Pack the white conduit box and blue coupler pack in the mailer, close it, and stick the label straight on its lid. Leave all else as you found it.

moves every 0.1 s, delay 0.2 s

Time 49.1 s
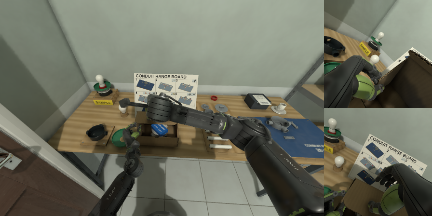C541 R485596346479594528505473596049t515515624i521580625m504580625r488580621l472582609e567581303 L466628351537518591591514460000t515462624i523448625m507449624r490456556l478459551e433635234

R501517508503500500500t501498500
R501515510
R501514512499501500500t501499500
R501514514498501500500
R501512515t500501500
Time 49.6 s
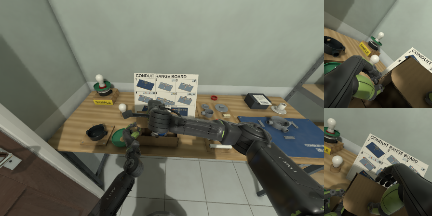C541 R485604350479591535504466594053t515512624i521580625m504580625r488580621l472582609e569584301 L466628351537518591591514460000t515462624i523448625m507449624r490456556l478459551e433635234

R502509515503500500500t500502500
R502506515510500500500t500503500
R502503515515501499500
R502500514516501499500t500504500e502505497
R501499511513500500500e502503498
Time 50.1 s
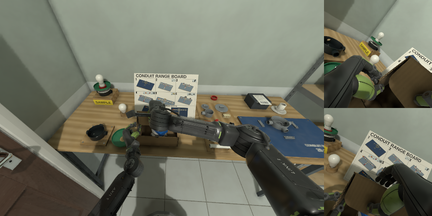C541 R485609357479590538504462592053t515511624i521580625m504580625r488580621l472582609e569586300 L466628351537518591591514460000t515462624i523448625m507449624r490456556l478459551e433635234

R501500507507500500500t500505500
Rt500506500
hold
Rt500506500
hold
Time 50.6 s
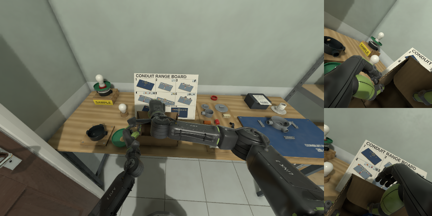C541 R485609361480582553504447585052t515512624i521580625m504580625r488580621l472582609e569588299 L466628351537518591591514460000t515462624i523448625m507449624r490456556l478459551e433635234

hold
Rt500505500
Lt498471486i497516493m500501500
R501499498497501500500 Lt497476489i498513494m500498501
R501500494492501500500 Lt497481492i498511496
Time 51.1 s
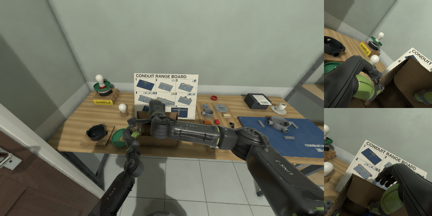C541 R485609361480582553504447585051t515514625i521580625m504580625r488580621l472582609e569588299 L466628351537518591591514460000t515462624i523448625m507449624r490456556l478459551e433635234

R500500493489500500500 Lt498492497i498505498m500499500r500501500
R501499493489500501500 Lt499500500i499500500m500501499r500500501
R501498495488500501500 Lt499502500i499497500m500499500r500499500
R501499498486500501500t499503499 Lt499504500i500495500m500496500r500499500
R501500499484500500500e496490505 Lt499505499i500490500m500492500r500502503l500500502
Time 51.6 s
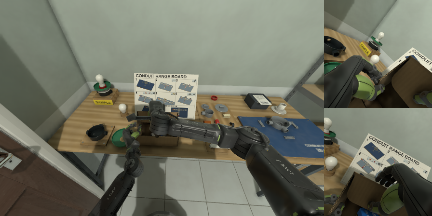C541 R485610358479589541505459591049t515515625i521580625m504580625r488580621l472582609e569587300 L466628351537518591591513460001t516464624i523447625m507448624r490457556l478459551e433635233

R501501498484500500500t499501499 Lt500504500i500493500m500493501r500502503l500501503
R501500498489500501500t499501500m500498500 Lt500501500i500496500m500495501r500503506l501502506
Rt500501500i500499500r499499501 L500499498t500501501i500499500m500496501r500500504l501501503
Rt500501500r499498501 L497497489r500501506
R500502498m500497500 L492495478t500501500r500501503l500500502
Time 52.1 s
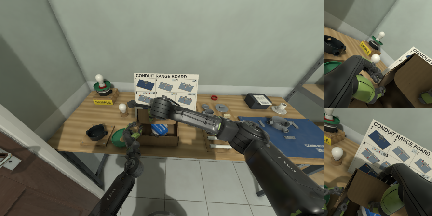C541 R485610356478596517505483599050t515515624i521580625m504581625r488581621l472582609e567583301 L466629351537518591591513460015t515469624i523438625m507440625r490458560l478460554e434635233

R500507493506500499500i500499501 L489494472r500501503
R500513486512501499500m500497500 L488493471t500503500i500497500m500497500
R500515485514501500500m500497500r500498500 L487486472t500506500i500494500m500494500l500500502e483493477
R500515487513500500500i500499500 L486479473e480491479
R500514489510500499500m500496500r501497499 L484473474l501500501e480490480
